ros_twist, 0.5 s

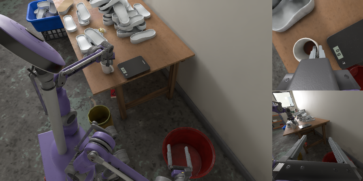R 420 -342 830, 44 88 -16, 85 -47 -24, 80. L 360 455 733, 10 32 -94, 93 -36 -2, 8. Camera 124 -573 1775, 23 55 -80, 90 -43 -4

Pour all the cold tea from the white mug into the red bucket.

right_twist: {linear: {x: 0.000, y: 0.000, z: 0.000}, angular: {x: 0.00, y: 0.00, z: 0.00}}
right_gripper: {position: 0.080}
left_twist: {linear: {x: 0.001, y: -0.002, z: 0.028}, angular: {x: 0.00, y: 0.00, z: 0.00}}
left_gripper: {position: 0.000}
